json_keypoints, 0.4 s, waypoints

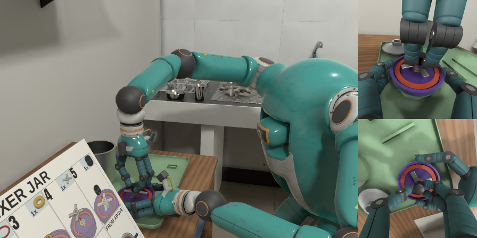R 582 49 74, 0 0 -100, -67 74 0, 21, tips 0 -19 145, 12 21 147, -12 17 146. L 573 57 37, 61 -75 -26, -76 -64 7, 96, tips 0 58 146, 12 -56 147, -12 -54 147. Base. Camera 669 868 533, -24 -92 -32, -97 25 0
{"right": {"points": [581.6, 49.0, 194.5, 595.9, 33.8, 74.5, 568.5, 64.5, 74.4], "thumb": [0.0, -19.3, 145.1], "index": [11.5, 20.7, 146.7], "middle": [-11.5, 17.4, 146.4]}, "left": {"points": [500.1, 147.3, 68.4, 529.2, 20.2, 41.5, 617.3, 94.5, 33.5], "thumb": [0.0, 57.9, 145.8], "index": [11.5, -55.7, 146.9], "middle": [-11.5, -53.9, 147.4]}, "base": [0.0, 0.0, 0.000]}

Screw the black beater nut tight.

{"right": {"points": [582.9, 51.4, 194.7, 604.5, 53.2, 74.7, 561.2, 50.5, 74.7], "thumb": [0.0, -20.7, 145.1], "index": [11.5, 20.0, 146.7], "middle": [-11.5, 19.7, 146.4]}, "left": {"points": [500.3, 147.6, 67.6, 535.2, 25.3, 40.0, 611.8, 90.2, 32.8], "thumb": [0.0, 30.9, 145.8], "index": [11.5, -34.7, 146.9], "middle": [-11.5, -33.4, 147.2]}}
